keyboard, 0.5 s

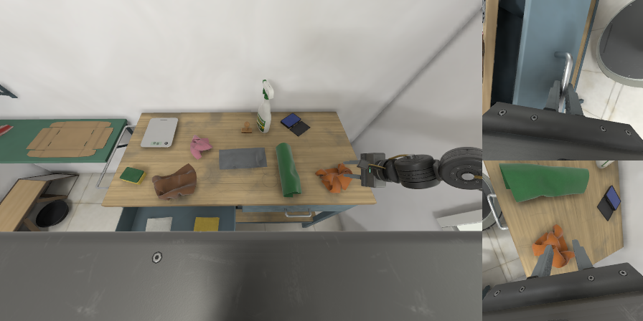R 415 553 294, -21 85 49, -1 -50 87, 38. L -289 815 -84, 25 64 72, 0 75 -66, 12. Base. Head 0 59. Camera 1573, 0 86 52, 100 0 0

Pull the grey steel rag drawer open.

L> s4 x4
